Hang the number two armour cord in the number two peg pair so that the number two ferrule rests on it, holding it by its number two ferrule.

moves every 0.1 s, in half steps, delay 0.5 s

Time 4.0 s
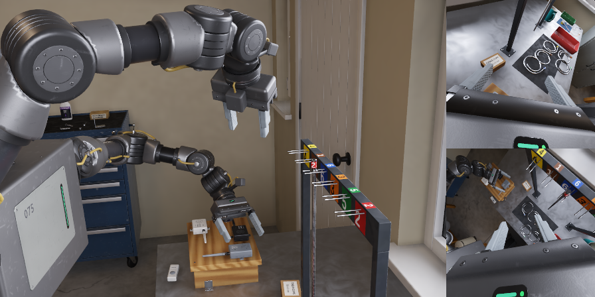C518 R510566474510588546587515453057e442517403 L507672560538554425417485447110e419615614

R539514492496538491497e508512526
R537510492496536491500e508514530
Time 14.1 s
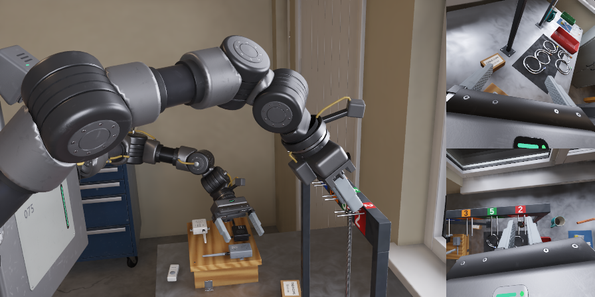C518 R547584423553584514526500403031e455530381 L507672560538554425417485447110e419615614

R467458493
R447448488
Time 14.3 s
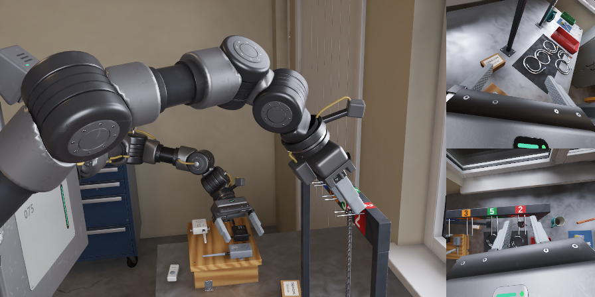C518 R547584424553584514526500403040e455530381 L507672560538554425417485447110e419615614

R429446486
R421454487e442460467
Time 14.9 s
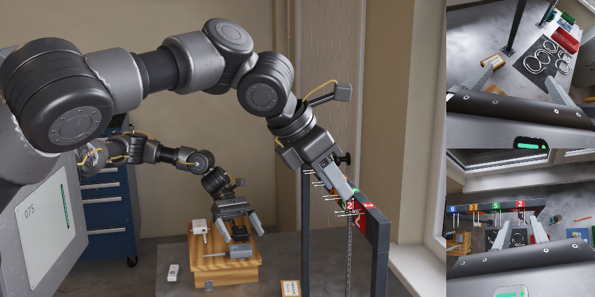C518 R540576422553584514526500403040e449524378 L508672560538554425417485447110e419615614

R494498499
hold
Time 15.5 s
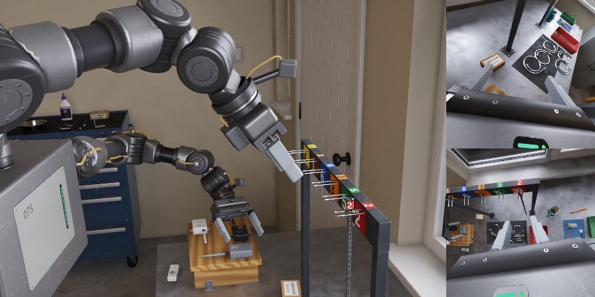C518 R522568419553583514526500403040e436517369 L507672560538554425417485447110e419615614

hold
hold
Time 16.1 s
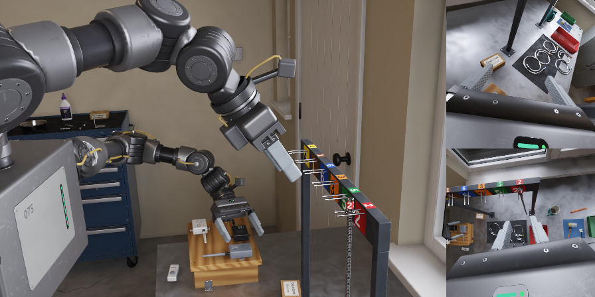C518 R522568419553584514526500403040e436517369 L507672560538554425417485447110e419615614

hold
hold
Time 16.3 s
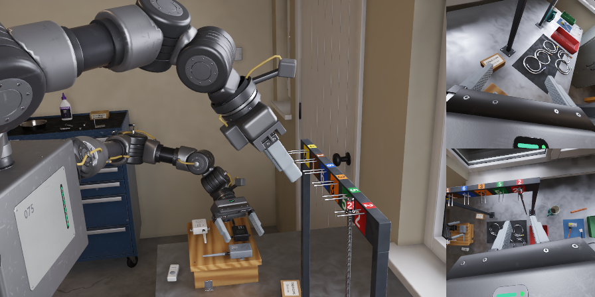C518 R522568419553584514526500403040e436517369 L507672560538554425417485447110e419615614

hold
hold
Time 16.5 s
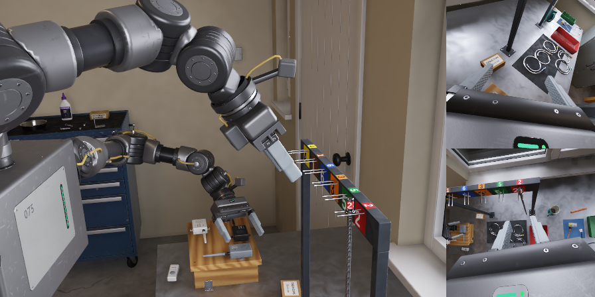C518 R522568419553584514526500403040e436517369 L507672560538554425417485447110e419615614

hold
hold
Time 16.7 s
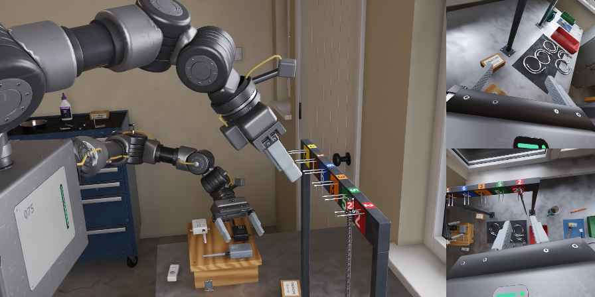C518 R522568419553584514526500403040e436517369 L507672560538554425417485447110e419615614

done
